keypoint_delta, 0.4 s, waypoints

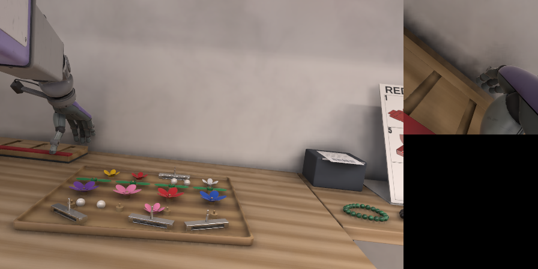R -339 195 821, 0 100 0, 7 0 100, 93, tips 15 -22 116, 21 115 111, 4 117 116, -13 118 112, -28 112 90. Base. Camera 225, 1 16 99, 100 -9 0

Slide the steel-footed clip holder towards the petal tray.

R500521499t500500500i500500500m500500500r500500500l500500500 B500500500
